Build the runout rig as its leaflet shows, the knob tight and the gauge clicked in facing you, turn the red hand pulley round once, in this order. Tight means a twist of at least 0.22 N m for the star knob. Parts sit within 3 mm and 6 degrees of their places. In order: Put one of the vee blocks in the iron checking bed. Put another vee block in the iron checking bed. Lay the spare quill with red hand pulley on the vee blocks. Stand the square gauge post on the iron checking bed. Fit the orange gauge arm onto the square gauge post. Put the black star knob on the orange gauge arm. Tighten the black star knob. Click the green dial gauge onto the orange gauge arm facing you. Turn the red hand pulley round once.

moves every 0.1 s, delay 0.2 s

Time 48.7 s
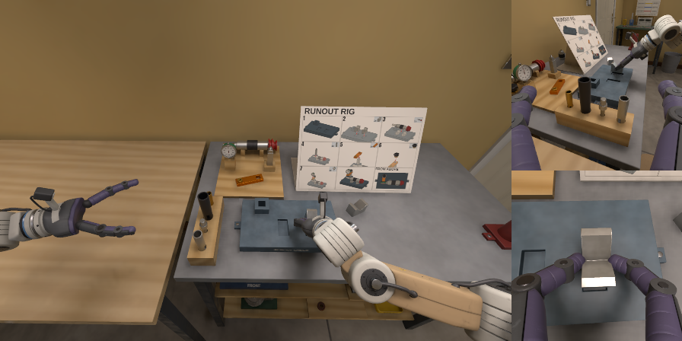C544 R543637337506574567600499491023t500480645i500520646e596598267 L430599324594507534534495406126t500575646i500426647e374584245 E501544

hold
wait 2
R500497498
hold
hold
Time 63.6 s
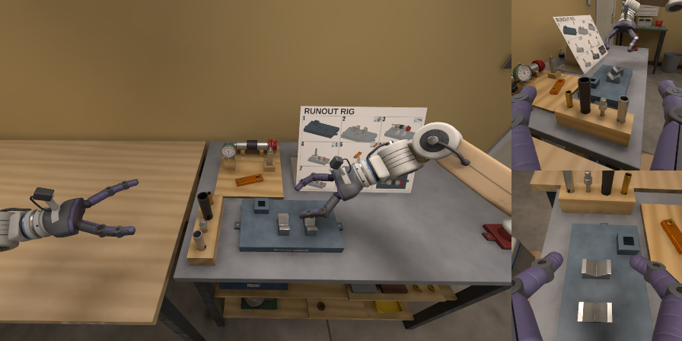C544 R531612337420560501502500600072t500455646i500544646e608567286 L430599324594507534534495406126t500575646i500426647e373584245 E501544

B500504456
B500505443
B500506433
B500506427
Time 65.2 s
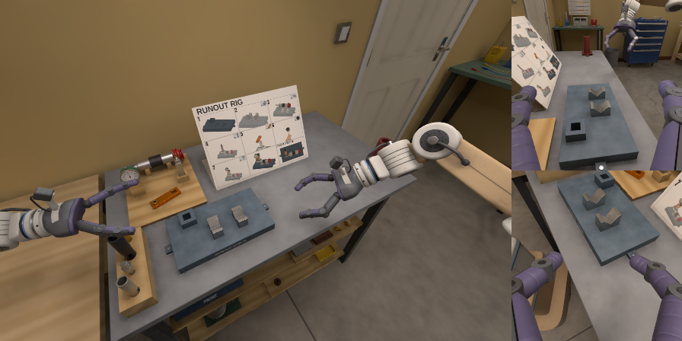C544 R531612337420560501502500600072t500455646i500544646e608567285 L430599324594507534534495406126t500575646i500426647e373584246 E501544

B497506434
B497506427
B497506425
B497506423
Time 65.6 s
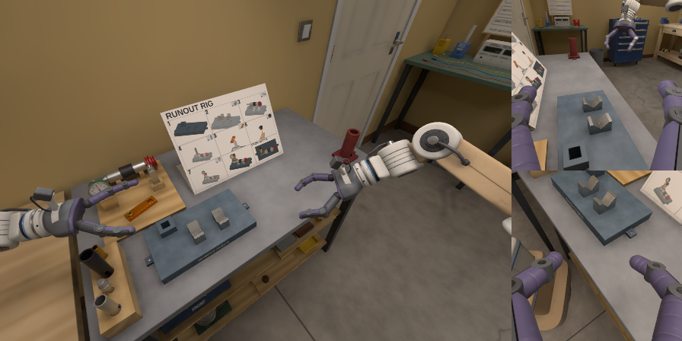C544 R531612337420560501502500600072t500455646i500544646e608567286 L430599324594507534534495406126t500575646i500426647e373584245 E501544

B497505428
B497505437
B498504449
B498503462
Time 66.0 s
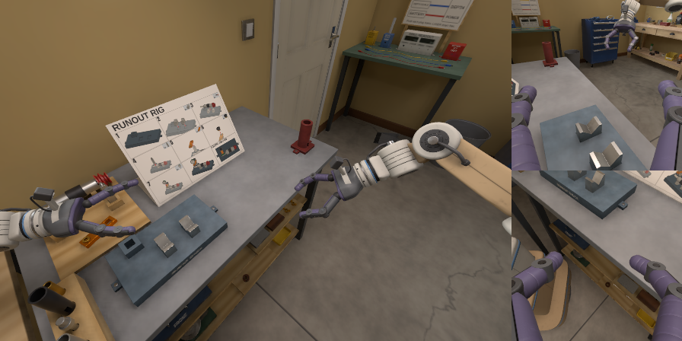C544 R531612337420560501502500600072t500455646i500544646e609567283 L430599324594507534534495406126t500575646i500426647e374584248 E501544

B499502477
hold
hold
hold
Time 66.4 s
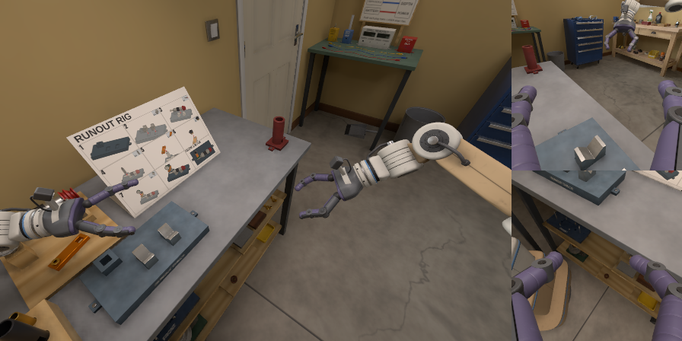C544 R531612337420560501502500600072t500455646i500544646e608567286 L430599324594507534534495406126t500575646i500426647e373584245 E501544

hold
B500500500 E501500
E515500
E543499
E579498
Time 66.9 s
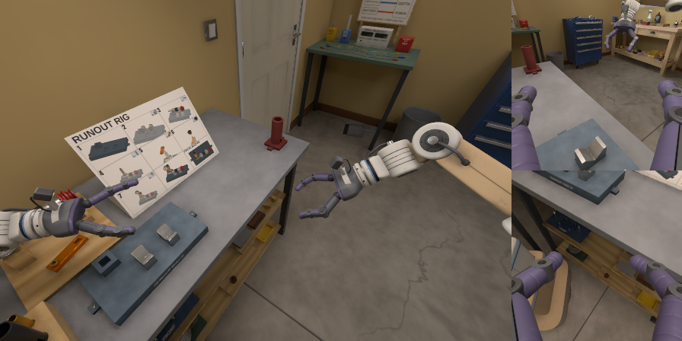C544 R531612337420560501502500600072t500455646i500544646e608567286 L430599324594507534534495406126t500575646i500426647e373584245 E501544

E610498
E628498
E631498
E616498
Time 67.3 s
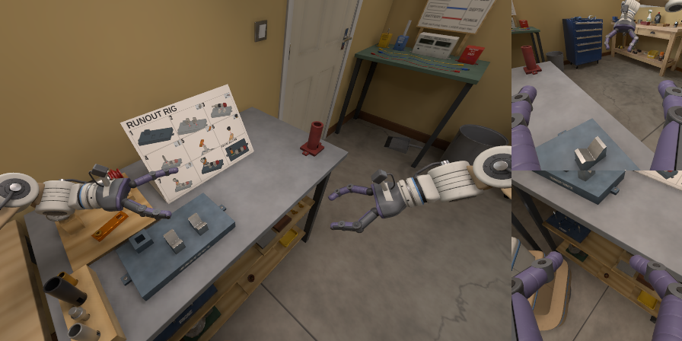C544 R557612326423560521526500597072t500455646i500544646e619567258 L455599338599507510511495401126t500575646i500426647e381584275 E515543

E584498
hold
hold
hold
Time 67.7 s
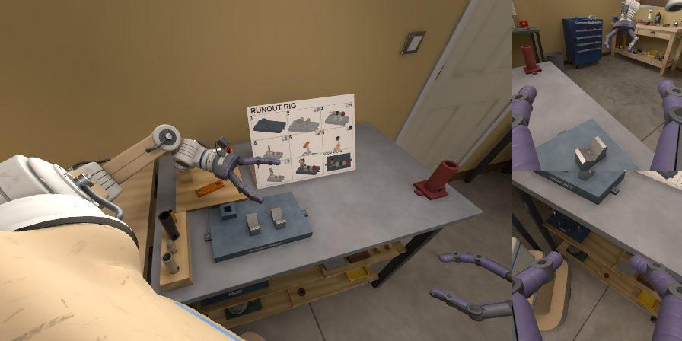C544 R597612287442560555569500572072t500455646i500544646e619567198 L513599346592507461462495408126t500575646i500426647e418584326 E543543

hold
hold
hold
hold
L493500507503497504500t500489500i500511500
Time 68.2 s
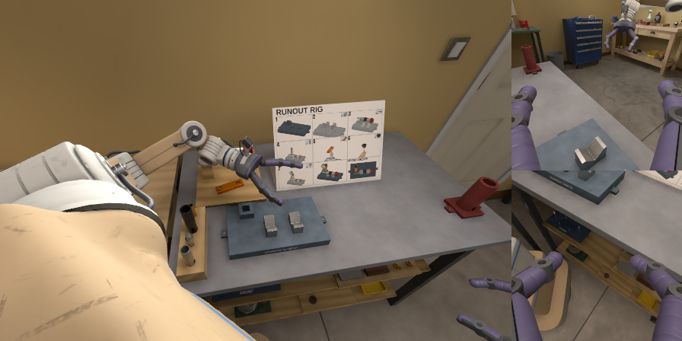C543 R601613280446560559574500567072t500455646i500544646e616567190 L522599345589507455455495411126t500575646i500426647e426584332 E547543

L486502518506493509500t500488500i500512500
L477505530510489515500t500489500i500511500
L471507539512486519500t500493499i500510499
L467509546514484523500t500494500i500511500
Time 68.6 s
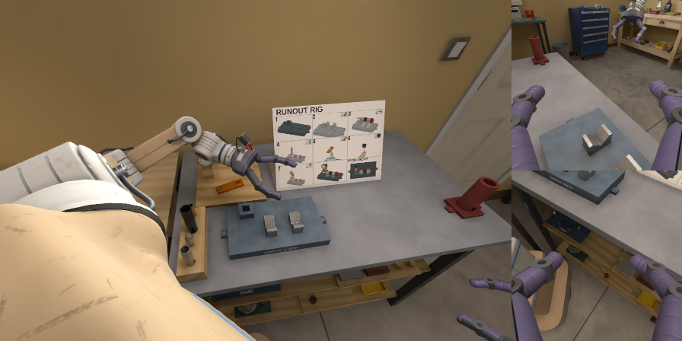C543 R601612280446560559574500567072t500455646i500544646e616567190 L518601350591516461461496408111t500564646i500437647e423582332 E547543

L465509549515483524500t500494500i500511500
L466509549516483524500t500494500i500512500
L466510549516483525500t500493500i500512500
L466510550516482525500t500493500i500510500
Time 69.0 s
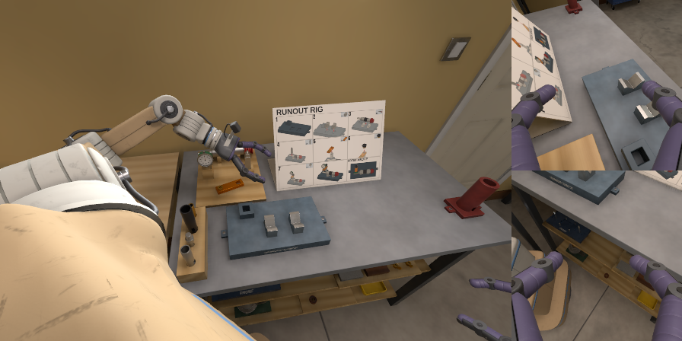C543 R601612280446560559574500567072t500455646i500544646e616567190 L505606370586549487482506402090t500556646i500449647e414572333 E547543

L465510550516482525500t500492500i500505500
L466510549516482525500t500492500i500503500
L465511550517481526500t500492500i500502500
L466511549516482525500t500501500i500507499
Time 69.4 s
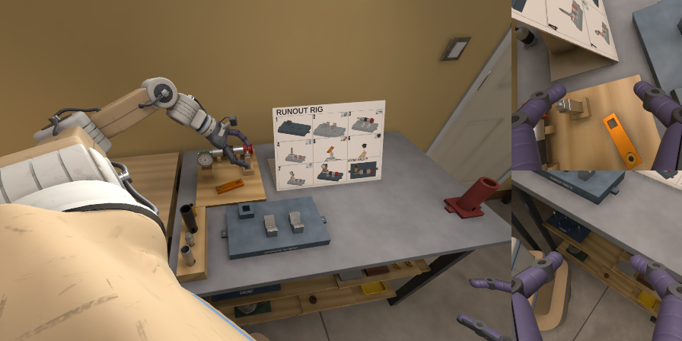C543 R601612280446560559574500567072t500455646i500544646e616567190 L491612392564575519500525403071t500547646i500459647e412562336 E547543

L467513548516483524500t500491499i500520497
L475517541513486520500t500496500i500506500
L484521531510489515500t500497500i500494501
L493523521506494509500
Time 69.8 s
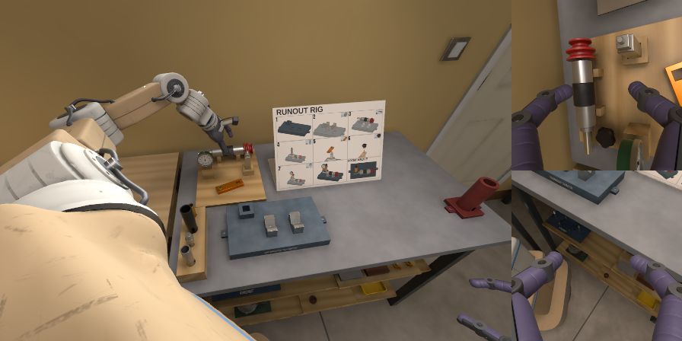C543 R601613280446560559574500567072t500455646i500544646e616567189 L477617413529583547510547412052t500539646i500471645e417559341 E547543

L499522513503497504500
L501514505t500501500
hold
hold
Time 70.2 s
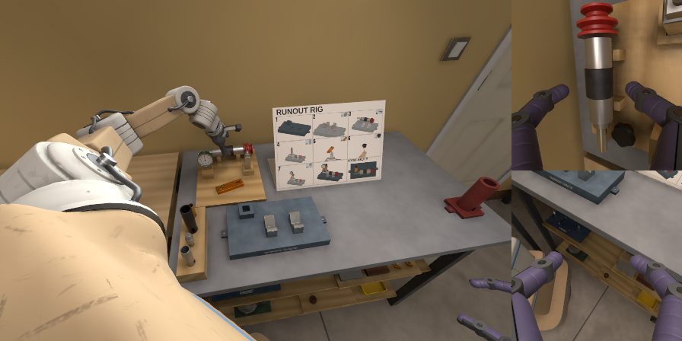C544 R601612280446560559574500567072t500455646i500544646e616567189 L473627422517582554512553416061t500539646i500462647e425566342 E547543

hold
hold
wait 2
L501498498
hold
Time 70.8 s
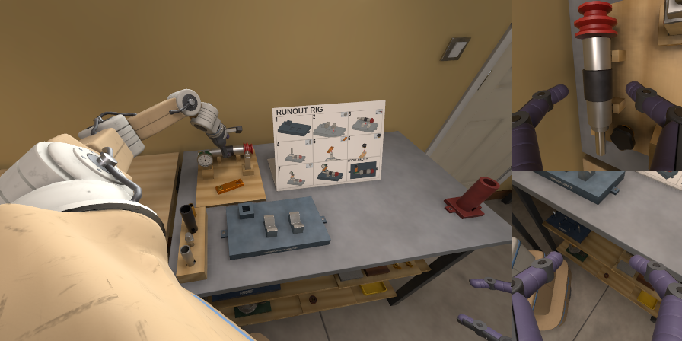C544 R601613280446560559574500567072t500455646i500544646e616567189 L474627422516582555512554416062t500539646i500461647e425567342 E547543

hold
hold
L499507504
L499517510i500501500
L500521512t500495499i500508499
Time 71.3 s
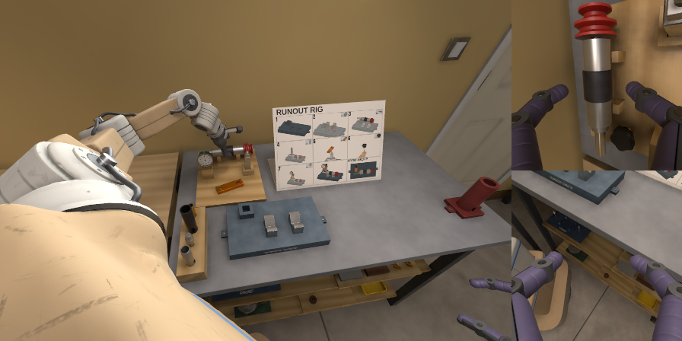C544 R601612280446560559574500567072t500455646i500544646e616567189 L474627422517582555512554416062t500539646i500461647e425567342 E547543

L501519511t500497500i500503500
L502516510t500492499i500510498
L502514508t500500501i500498500
L502507505
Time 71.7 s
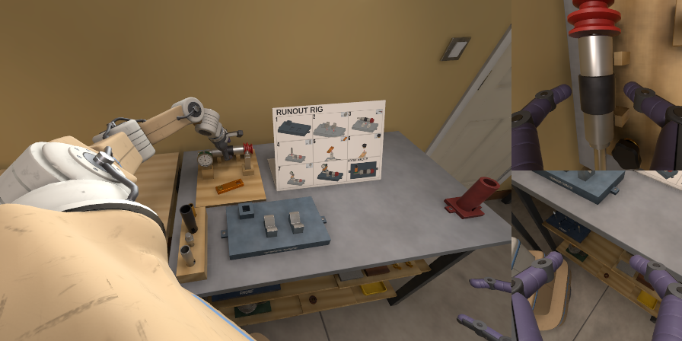C544 R601613280446560559574500567072t500455646i500544646e616567189 L474636427517582555512553416054t500536646i500466646e431570343 E547543

hold
L500498498t500501500
Lt500494499i500505500
Li500505500
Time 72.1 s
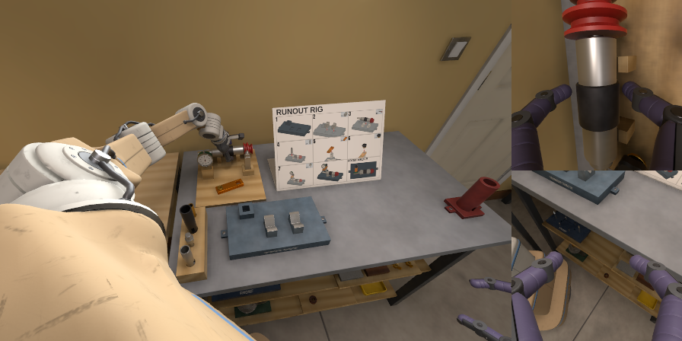C544 R601613280446560559574500567072t500455646i500544646e616567189 L475640430517582555512553416054t500536646i500465646e435572344 E547543

Lt500495500
Lt500496500i500505500
Lt500501500i500505500
hold
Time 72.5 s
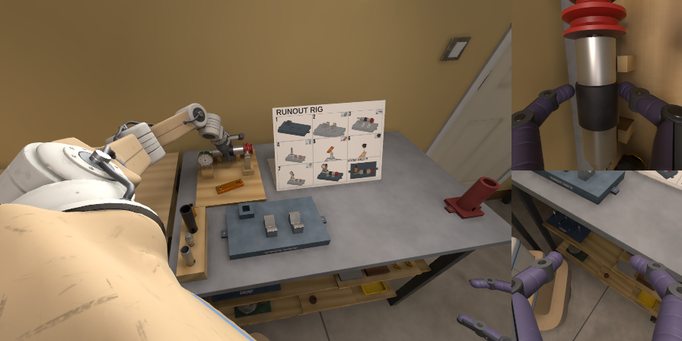C544 R601613280446560559574500567072t500455646i500544646e616567189 L474640430517582555512554416045t500531646i500469646e435572344 E547543

Lt500494499i500507499
Lt500481495i500523492
Lt500472490i500537484
Lt500470488i500541480
Lt500470488
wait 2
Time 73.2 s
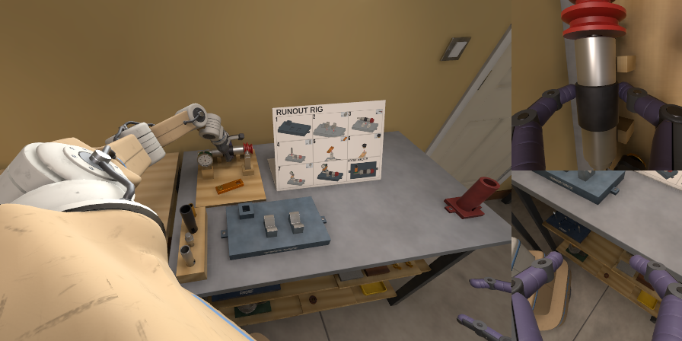C544 R601612280446560559574500567072t500455646i500544646e616567189 L475640430517582555512554416039t500528645i500473646e435572344 E547543

hold
hold
L499496498
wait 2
L499488498
L499480498
L500472499
L500467498
L500465496
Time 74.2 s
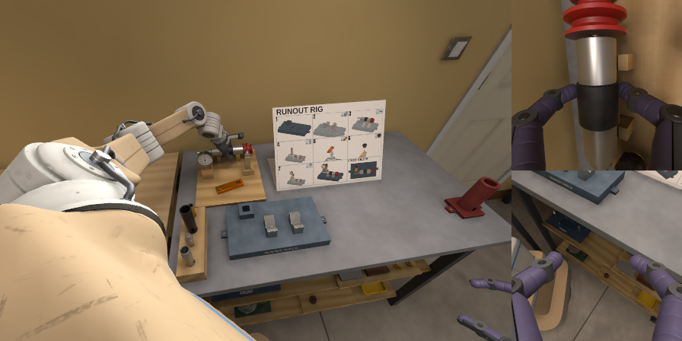C544 R601612280446560559574500567072t500455646i500544646e616567188 L474638429516582554512553416039t500529646i500474646e434571343 E547543

L500471496
L500481498
L500490498
hold
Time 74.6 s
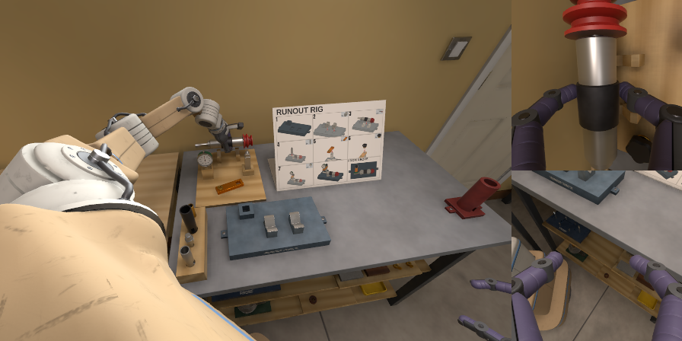C544 R601612279446560559574500567072t500455646i500544646e616567188 L474629429516582555512554416039t500529646i500474646e432567344 E547543

hold
hold
R500495498e499497505 L499490497e502497500
R500488498e497492507 L499483497e503492500
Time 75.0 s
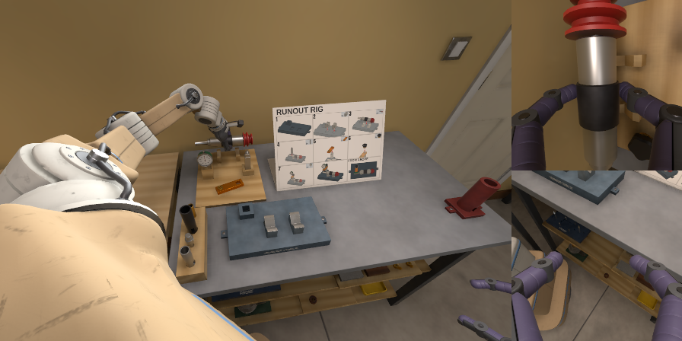C544 R601612279446560559574500567072t500455646i500544646e616567188 L474627430516582555512553416039t500529646i500474646e432567344 E547543

R499480498e497486508 L500475497e504487499
R499474498e497481507 L500470497e505483499
R499472498e498479507 L500468496e505482500
R499475497e498479507 L499470497e504482500
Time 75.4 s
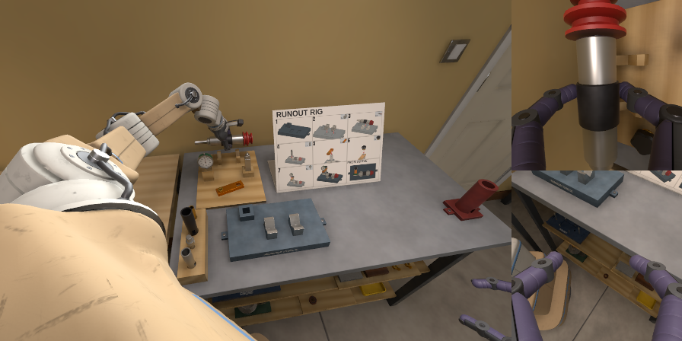C544 R601612280446560559574500567072t500455646i500544646e616567189 L474626430516582555512554416039t500529646i500474646e432567344 E547543

R499476498e498479506 L500473497e504481500
R499479498e498480506 L500475497e504482500
R499479498e498480506 L500475497e504482500
R499478498e498479506 L499473497e504481500
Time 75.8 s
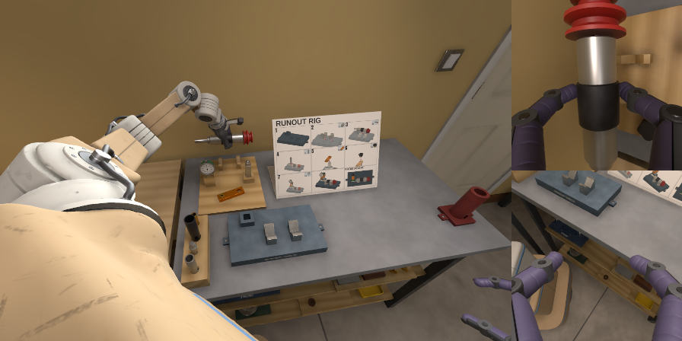C544 R601611280446560559574500567072t500455646i500544646e615569190 L475625430516582555512554416039t500529646i500474646e433569344 E547543

R499478498e498479506 L499473496e504481500
R500478498e498479507 L500473497e504482500
R500479497e498480506 L500475497e505483500
R500480497e498481506 L500477497e505484499
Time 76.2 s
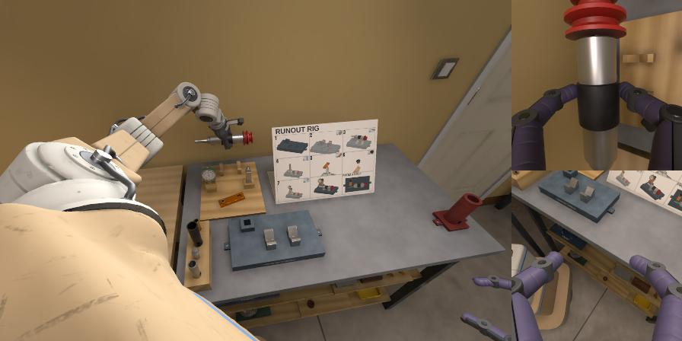C544 R601611280446560559574500567072t500455646i500544646e615569190 L475625430516582555512553416039t500529646i500474646e434569343 E547543

R499485498e497482506 L499481496e505485499
R499491498e497489507 L499487496e506492499
Le505498500
L500494497
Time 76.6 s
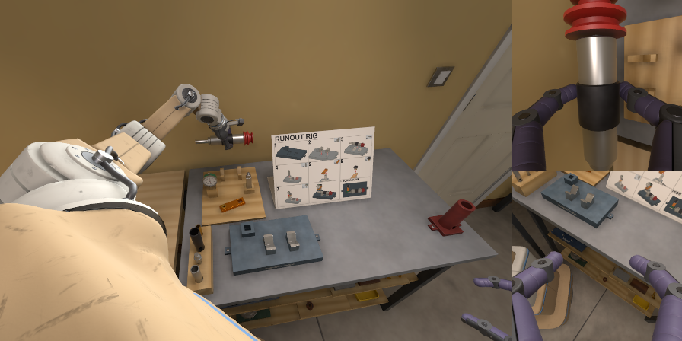C544 R602612280446560559574500567072t500455646i500544646e614571191 L475626430517582555512553416039t500529646i500474646e435572343 E547543

hold
hold
L503489486506502501500
L507485473511505503500
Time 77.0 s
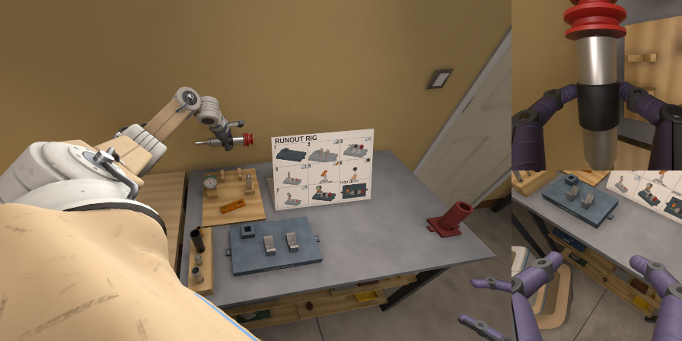C544 R602613280446560559574500567072t500455646i500544646e614572192 L475627430516582555512553416039t500529646i500474646e435574342 E547543

L512483458515507504500
L516482451517508504500
L521486445517508504500
L524490444514507503500i500538482e477503482
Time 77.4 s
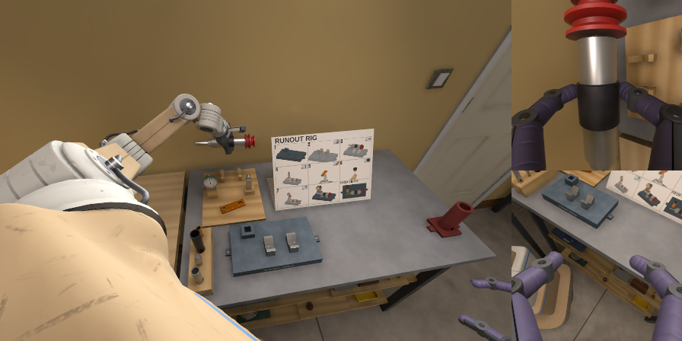C544 R602612280446560559574500567072t500455646i500544646e614572191 L477623422517575564505564423039t500530646i500474646e426577336 E547543

L525496445507503498500e490508486
L527504448500499493500e501516487
L528515453493494490500e516531485
L528522459489492489500e527539482
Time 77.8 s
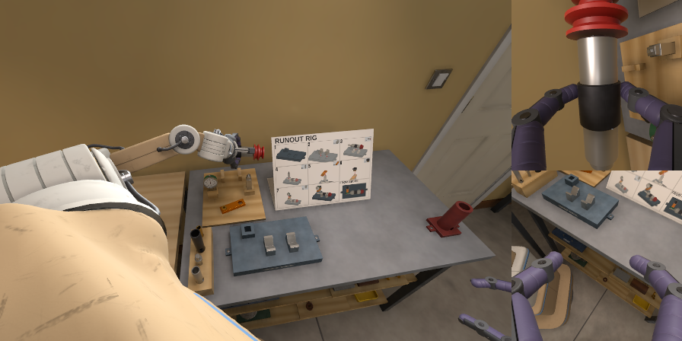C544 R602612280446560559574500567072t500455646i500544646e614572192 L486621401520563575497577436039t500531646i500475646e415579329 E547543

L530525458488493492500
L530523457490496495500
L530521456493498498500
L530521454495498500500
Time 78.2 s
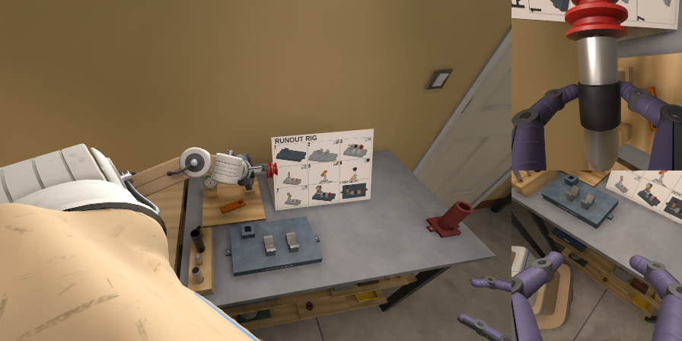C544 R602613280446560559574500567072t500455646i500544646e614572192 L498630384522570568513567427039t500531646i500475646e423593321 E547543

L528518455496499501500
L530519454496500501500
L530519455495500502500
L530520456495500502500
